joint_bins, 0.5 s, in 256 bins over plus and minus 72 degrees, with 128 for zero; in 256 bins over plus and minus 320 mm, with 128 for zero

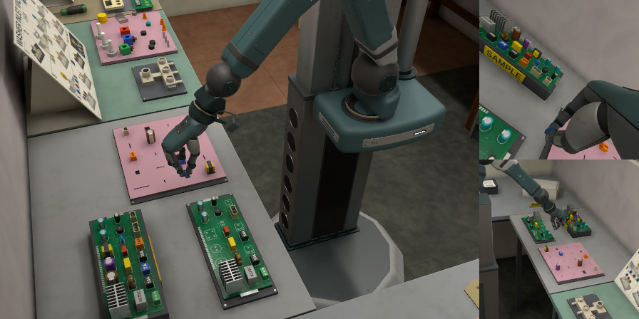R joints 85 16 120 8 8, 123 -511 102, 8 2 -100, -3 -100 -2, 0, tips 15 38 124, 16 53 126, 6 44 65. Torso joints 541. Base. Camera 975 -664 909, -70 24 -67, 32 95 0

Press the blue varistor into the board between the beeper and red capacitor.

110 125 137 125 153 0 128 128 128 128 128 128 128 128 127 128 128 128 128
